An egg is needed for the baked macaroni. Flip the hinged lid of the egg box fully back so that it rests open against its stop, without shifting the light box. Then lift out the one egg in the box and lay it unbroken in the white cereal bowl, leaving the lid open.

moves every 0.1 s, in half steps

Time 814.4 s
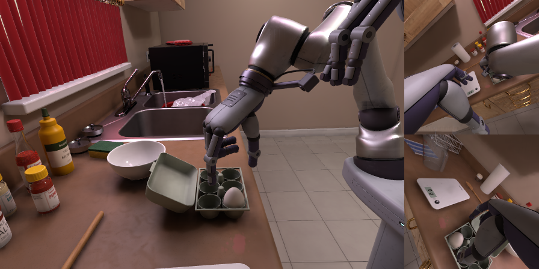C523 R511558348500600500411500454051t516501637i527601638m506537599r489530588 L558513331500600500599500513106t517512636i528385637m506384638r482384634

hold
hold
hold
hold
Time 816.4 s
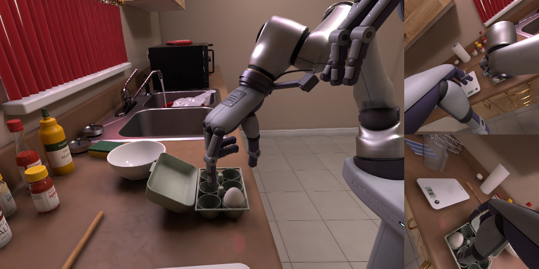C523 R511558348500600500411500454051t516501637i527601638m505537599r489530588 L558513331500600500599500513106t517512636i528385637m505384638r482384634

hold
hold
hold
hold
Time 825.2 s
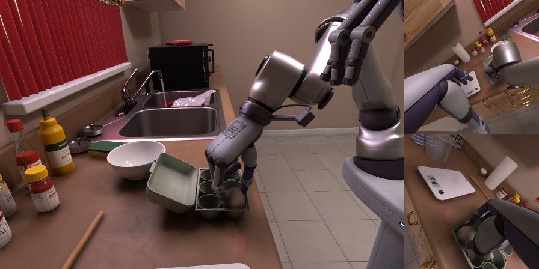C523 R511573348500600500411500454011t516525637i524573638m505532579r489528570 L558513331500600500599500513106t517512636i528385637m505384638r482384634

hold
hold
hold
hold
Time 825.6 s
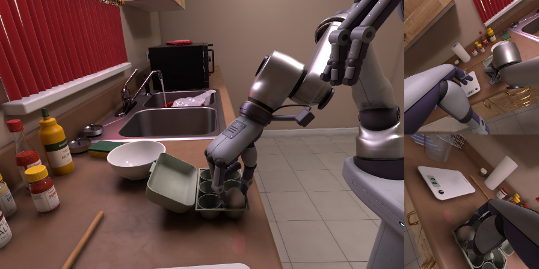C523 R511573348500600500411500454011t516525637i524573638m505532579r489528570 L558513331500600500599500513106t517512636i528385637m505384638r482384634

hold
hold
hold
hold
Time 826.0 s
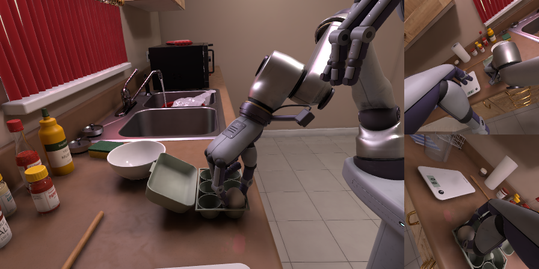C523 R511573348500600500411500454011t516525637i524573638m505532579r489528570 L558513331500600500599500513106t517512636i528385637m506384638r482384634

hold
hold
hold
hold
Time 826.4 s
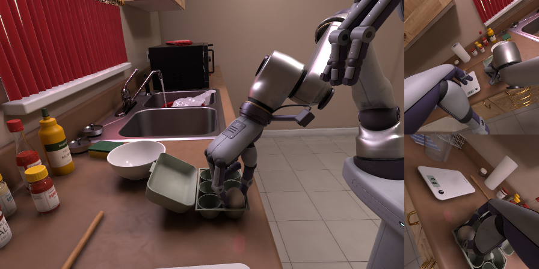C523 R511573348500600500411500454011t516525637i524573638m506532579r489528570 L558513331500600500599500513106t517512636i528385637m505384638r482384634

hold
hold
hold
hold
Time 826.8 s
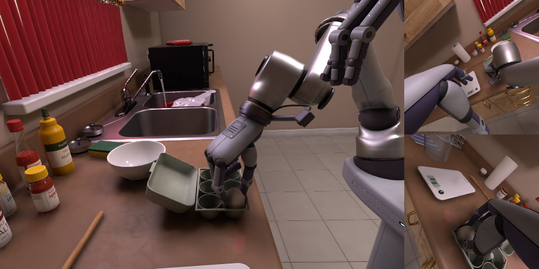C523 R511573348500600500411500454011t516525637i524573638m505532579r489528570 L558513331500600500599500513106t517512636i528385637m505384638r482384634

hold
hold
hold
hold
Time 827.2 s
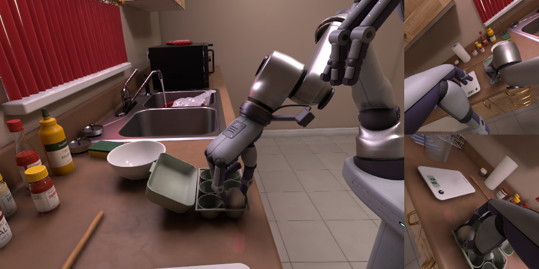C523 R511573348500600500411500454011t516525637i524573638m505532579r489528570 L558513331500600500599500513106t517512636i528385637m505384638r482384634

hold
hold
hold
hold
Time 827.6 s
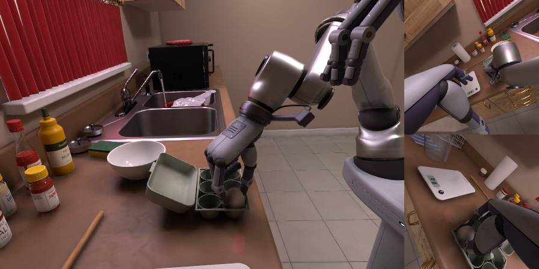C523 R511573348500600500411500454011t516525637i524573638m505532579r489528570 L558513331500600500599500513106t517512636i528385637m505384638r482384634

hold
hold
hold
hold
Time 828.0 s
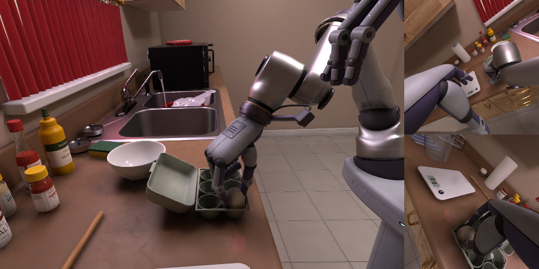C523 R511573348500600500411500454011t516525637i524573638m505532579r489528570 L558513331500600500599500513106t517512636i528385637m506384638r482384634

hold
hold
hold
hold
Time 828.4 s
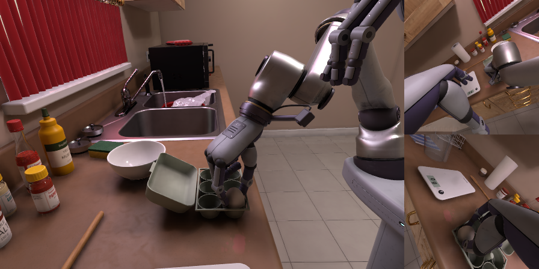C523 R511573348500600500411500454011t516525637i524573638m506532579r489528570 L558513331500600500599500513106t517512636i528385637m505384638r482384634

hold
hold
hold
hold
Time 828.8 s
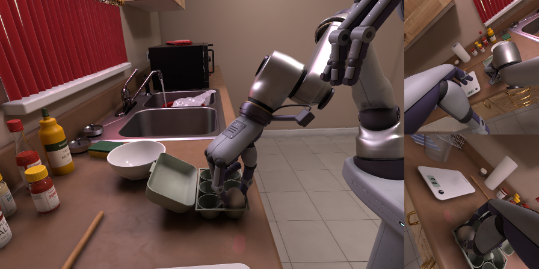C523 R511573348500600500411500454011t516525637i524573638m506532579r489528570 L558513331500600500599500513106t517512636i528385637m505384638r482384634

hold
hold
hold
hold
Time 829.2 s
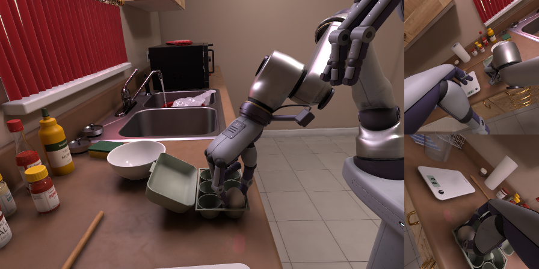C523 R511573348500600500411500454011t516525637i524573638m506532579r489528570 L558513331500600500599500513106t517512636i528385637m505384638r482384634

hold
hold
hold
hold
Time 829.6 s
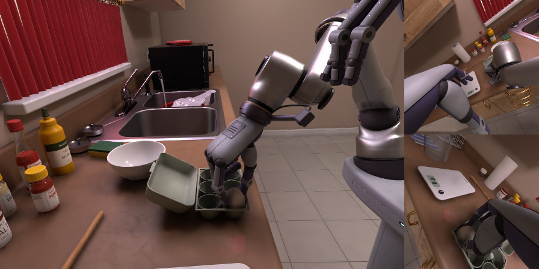C523 R511573348500600500411500454011t516525637i524573638m506532579r489528570 L558513331500600500599500513106t517512636i528385637m506384638r482384634

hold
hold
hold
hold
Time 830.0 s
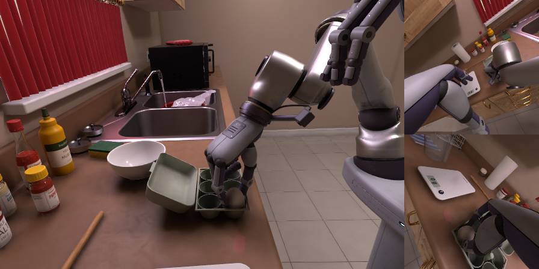C523 R511573348500600500411500454011t516525637i524573638m506532579r489528570 L558513331500600500599500513106t517512636i528385637m506384638r482384634

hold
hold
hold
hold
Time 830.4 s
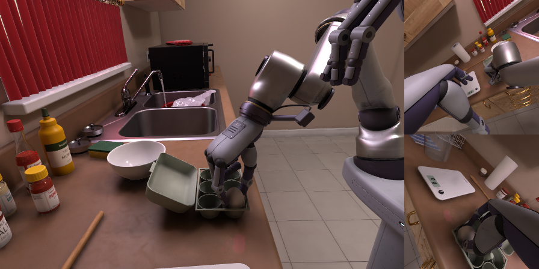C523 R511573348500600500411500454011t516525637i524573638m505532579r489528570 L558513331500600500599500513106t517512636i528385637m505384638r482384634

Rt503511498
hold
hold
hold
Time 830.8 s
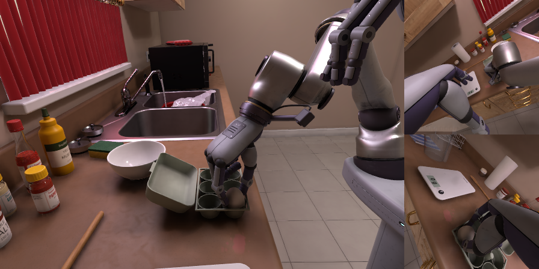C523 R511573348500600500411500454011t516525637i524573638m505532579r489528570 L558513331500600500599500513106t517512636i528385637m505384638r482384634

hold
hold
hold
hold
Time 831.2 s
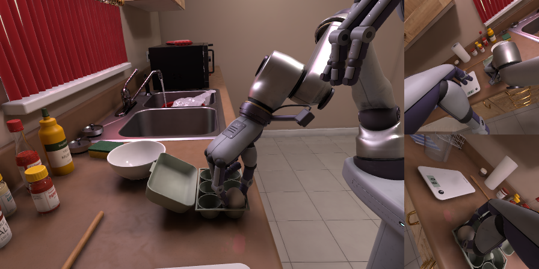C523 R511573348500600500411500454011t516525637i524573638m506532579r489528570 L558513331500600500599500513106t517512636i528385637m505384638r482384634

hold
hold
hold
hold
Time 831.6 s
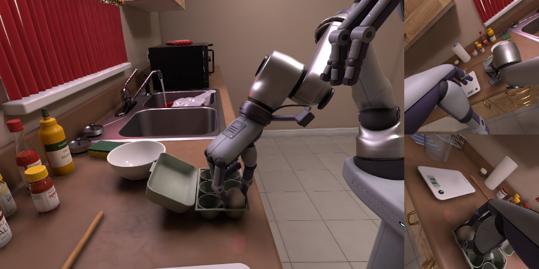C523 R511573348500600500411500454011t516525637i524573638m505532579r489528570 L558513331500600500599500513106t517512636i528385637m505384638r482384634

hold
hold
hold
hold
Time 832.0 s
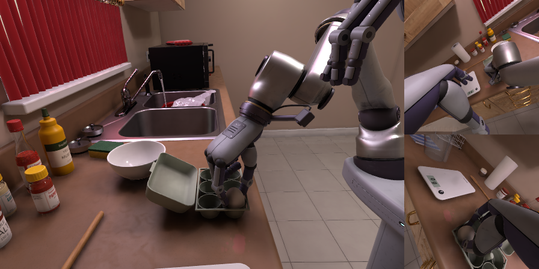C523 R511573348500600500411500454011t516525637i524573638m506532579r489528570 L558513331500600500599500513106t517512636i528385637m505384638r482384634

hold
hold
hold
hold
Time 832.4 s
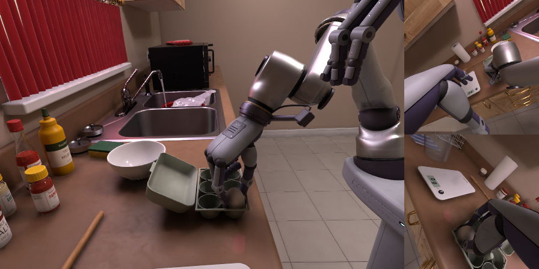C523 R511573348500600500411500454011t516525637i524573638m506532579r489528570 L558513331500600500599500513106t517512636i528385637m505384638r482384634

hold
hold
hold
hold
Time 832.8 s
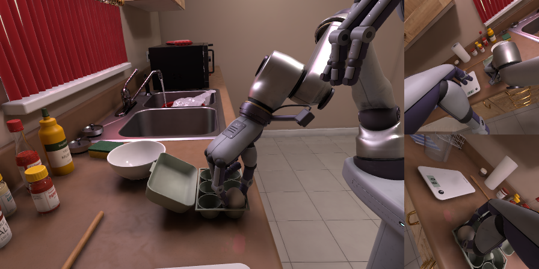C523 R511573348500600500411500454011t516525637i524573638m505532579r489528570 L558513331500600500599500513106t517512636i528385637m506384638r482384634

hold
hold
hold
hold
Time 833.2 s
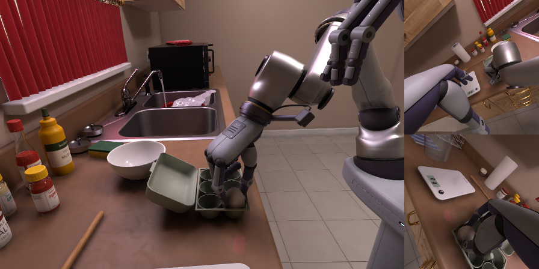C523 R511573348500600500411500454011t516525637i524573638m506532579r489528570 L558513331500600500599500513106t517512636i528385637m505384638r482384634

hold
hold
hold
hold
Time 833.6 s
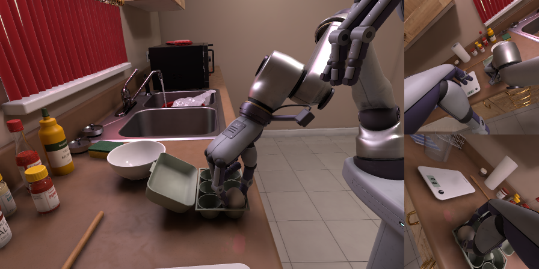C523 R511573348500600500411500454011t516525637i524573638m506532579r489528570 L558513331500600500599500513106t517512636i528385637m506384638r482384634

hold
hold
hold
R498496500
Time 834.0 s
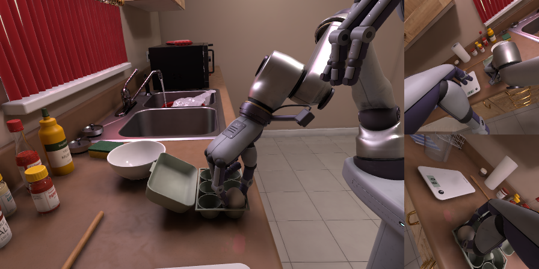C523 R511573348500600500411500454011t517525637i524573638m505532579r489528570 L558513331500600500599500513106t517512636i528385637m505384638r482384634

R498488500
R496476500
R496466500
R494452502500504504500
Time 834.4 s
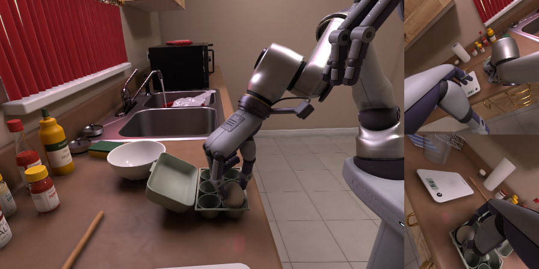C523 R511569348500600500411500454011t517525637i524573638m505532579r489528570 L558513331500600500599500513106t517512636i528385637m505384638r482384634

R492440504500508506500
R478424516498512510500
R462420526496514514500
R444428543496516514500t501511498
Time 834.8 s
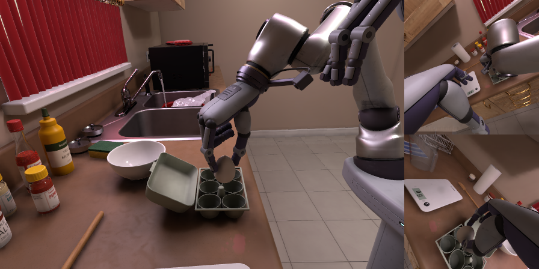C523 R507556351494600499408494460011t517525637i524573638m505532579r489528570 L558513331500600500599500513106t517512636i528385637m505384638r482384634

R430446551496518514500
R421468557496518514500
R417480559498516516500
R415492561498516516500
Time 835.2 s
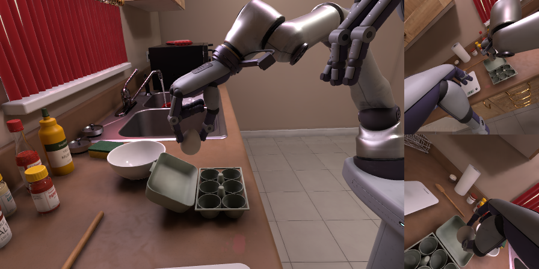C523 R492546362484599497405484473011t517525637i524573638m506532579r489528570 L558513331500600500599500513106t517512636i528385637m506384638r482384634

R417500559496516516500
R415508561496518516500
R417514559496516514500
R417522559496516514500
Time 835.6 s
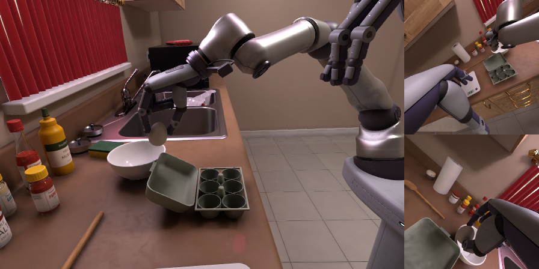C523 R471546377472596498405472487011t517525637i524573638m506532579r489528570 L558513331500600500599500513106t517512636i528385637m506384638r482384634

R419526557496516516500
R428528549496516514500
R442528541498512512500
R458522528498508508500
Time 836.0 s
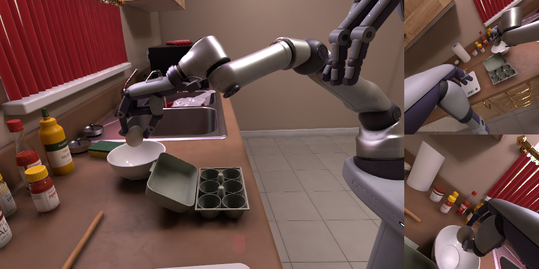C523 R455552388463593499407463497011t517525637i524573638m506532579r489528570 L558513331500600500599500513106t517512636i528385637m506384638r482384634

R472516518
R486508508
hold
R500500498500500502500
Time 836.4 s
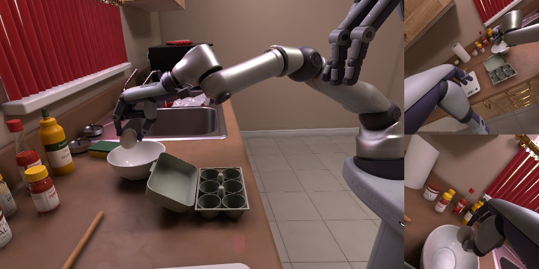C523 R451554391461592499408461499011t517525637i524573638m506532579r489528570 L558513331500600500599500513106t517512636i528385637m506384638r482384634

R500500498
hold
hold
hold
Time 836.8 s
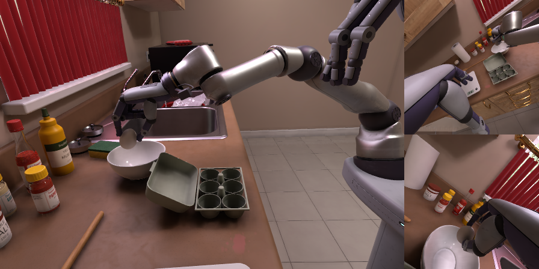C523 R451554390461592499408461499011t517525637i524573638m506532579r489528570 L558513331500600500599500513106t517512636i528385637m505384638r482384634

hold
hold
hold
hold
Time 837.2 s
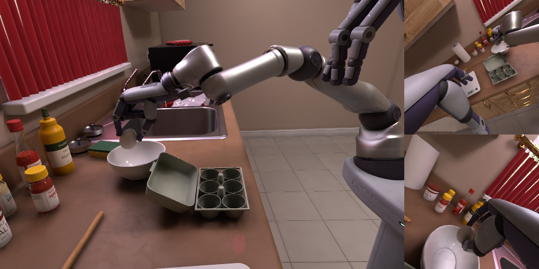C523 R451554390461592499408461499011t517525637i524573638m505532579r489528570 L558513331500600500599500513106t517512636i528385637m505384638r482384634

hold
hold
hold
hold
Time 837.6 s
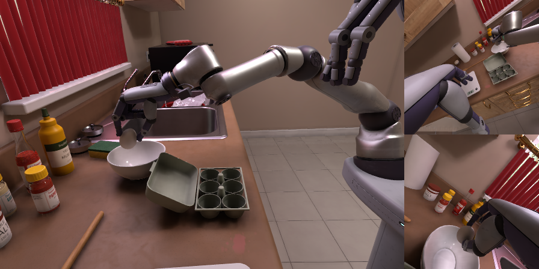C523 R451554390461592499408461499011t517525637i524573638m506532579r489528570 L558513331500600500599500513106t517512636i528385637m505384638r482384634

Rt500511498
hold
hold
hold
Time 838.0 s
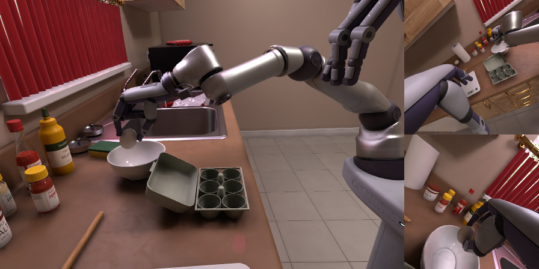C523 R451554390461592499408461499011t515525637i524573638m506532579r489528570 L558513331500600500599500513106t517512636i528385637m505384638r482384634

hold
hold
hold
hold
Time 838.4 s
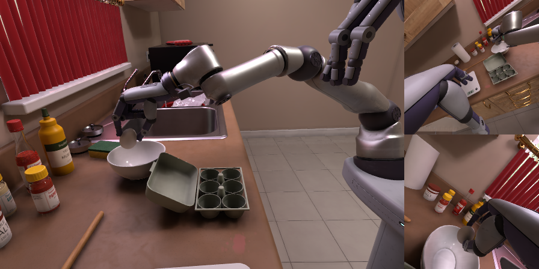C523 R451554390461592499408461499011t515525637i524573638m505532579r489528570 L558513331500600500599500513106t517512636i528385637m505384638r482384634

hold
Rt503511498
hold
hold
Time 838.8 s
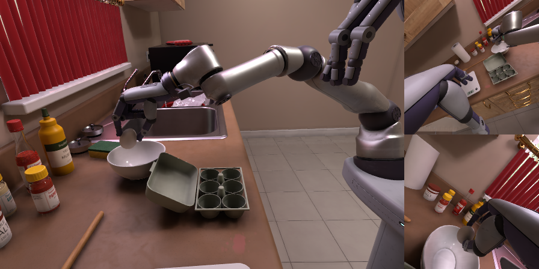C523 R451554390461592499408461499011t516525637i524573638m505532579r489528570 L558513331500600500599500513106t517512636i528385637m506384638r482384634

hold
hold
hold
hold
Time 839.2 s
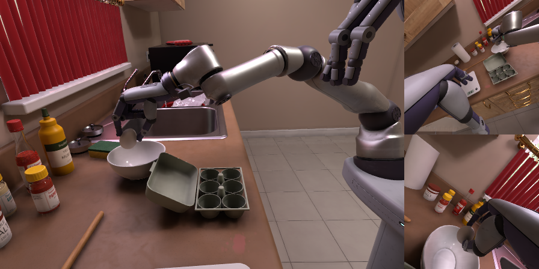C523 R451554390461592499408461499011t516525637i524573638m506532579r489528570 L558513331500600500599500513106t517512636i528385637m506384638r482384634

hold
hold
hold
hold
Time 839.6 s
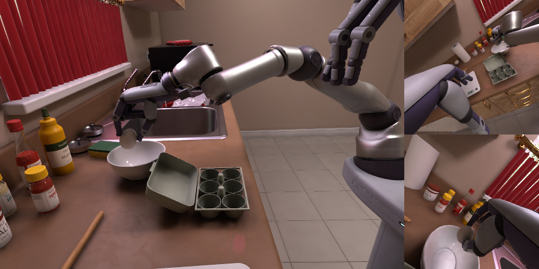C523 R451554390461592499408461499011t516525637i524573638m505532579r489528570 L558513331500600500599500513106t517512636i528385637m505384638r482384634

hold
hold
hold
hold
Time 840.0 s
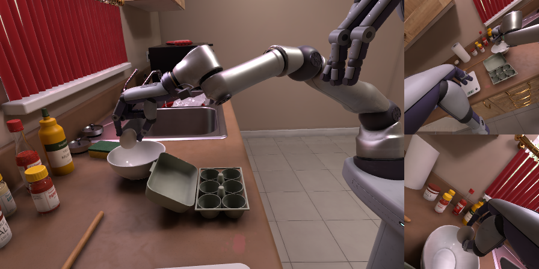C523 R451554390461592499408461499011t516525637i524573638m505532579r489528570 L558513331500600500599500513106t517512636i528385637m506384638r482384634

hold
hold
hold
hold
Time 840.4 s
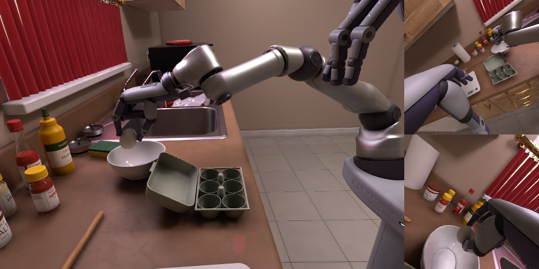C523 R451554390461592499408461499011t516525637i524573638m505532579r489528570 L558513331500600500599500513106t517512636i528385637m506384638r482384634

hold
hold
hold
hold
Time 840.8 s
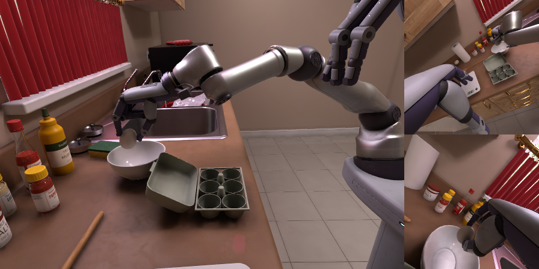C523 R451554390461592499408461499011t516525637i524573638m505532579r489528570 L558513331500600500599500513106t517512636i528385637m505384638r482384634

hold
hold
R500516500
R500534500
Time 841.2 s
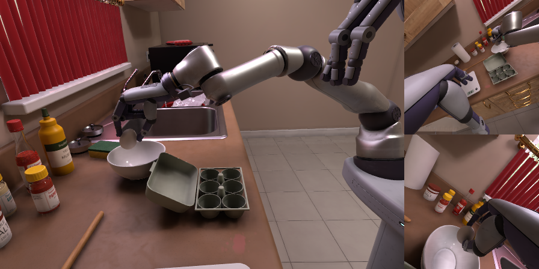C523 R451555390460592499408460499011t516525637i524573638m506532579r489528570 L558513331500600500599500513106t517512636i528385637m505384638r482384634

R500550502
R500556502
R500554500
R502546500
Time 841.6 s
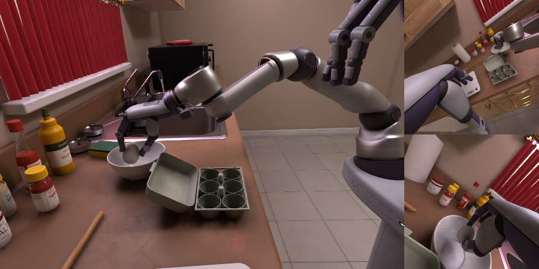C523 R451567390460592500408460499011t516525637i524573638m505532579r489528570 L558513331500600500599500513106t517512636i528385637m506384638r482384634

R502534500
R500522500
R500514500500500498500
R500508502
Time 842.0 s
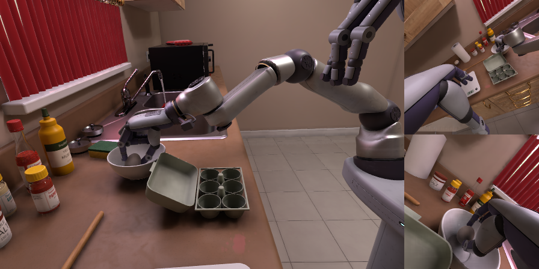C523 R451572390461592500408461499011t516525637i524573638m506532579r489528570 L558513331500600500599500513106t517512636i528385637m505384638r482384634

hold
R500502500
hold
hold
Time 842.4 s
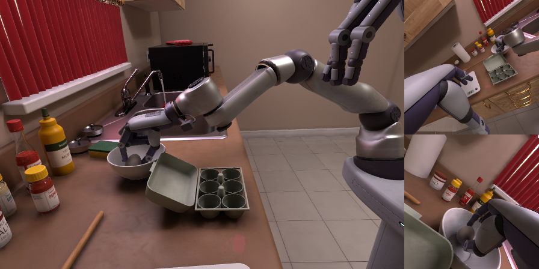C523 R452573390461592500408461499011t516525637i524573638m506532579r489528570 L558513331500600500599500513106t517512636i528385637m506384638r482384634

hold
hold
hold
hold
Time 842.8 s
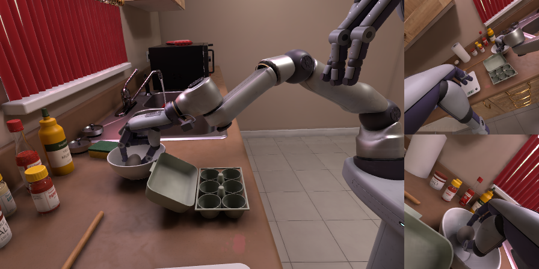C523 R452573390461592500408461499011t516525637i524573638m505532579r489528570 L558513331500600500599500513106t517512636i528385637m506384638r482384634

hold
hold
hold
hold
